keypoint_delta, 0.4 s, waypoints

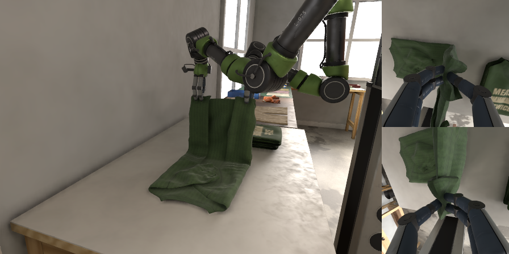R 229 163 982, -11 94 -32, 33 34 88, 1, tips 0 -14 145, 12 5 145, -12 5 145. L 40 164 1051, -5 99 -13, 35 14 93, 1, tips 0 10 143, 12 -9 146, -12 -7 146. Base. Camera 431, 1 27 96, 100 -2 0

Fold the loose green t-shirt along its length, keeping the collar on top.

R501500502501502503498499495t500532480i500476486m500476486 L501500502498499496501500504t500472482i500526486m500526486 B500595500
